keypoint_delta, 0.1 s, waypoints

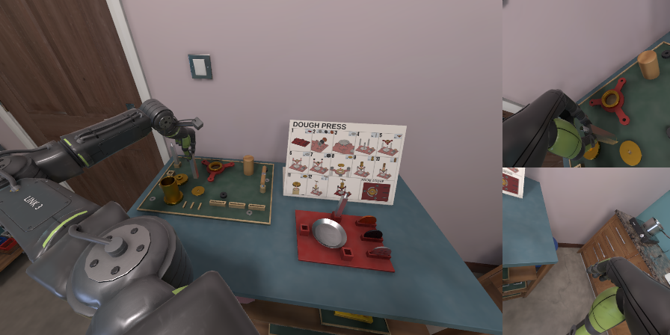R 498 323 -61, 0 100 0, 78 0 63, 96, tips 15 -12 123, 21 106 124, 4 106 125, -13 107 122, -28 104 102. L -222 398 585, -1 100 0, -13 0 -99, 3, tips 15 -33 124, 17 -58 125, 6 -45 63, -10 -43 56, -22 -41 51. Base. Head 51 38. Camera 575, 0 62 79, 100 0 0

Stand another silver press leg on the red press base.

R501500500499501500499501500 L567496464502500503501500494t503473488i504526487m500500500r500500500l501501501 B501500499 E498500
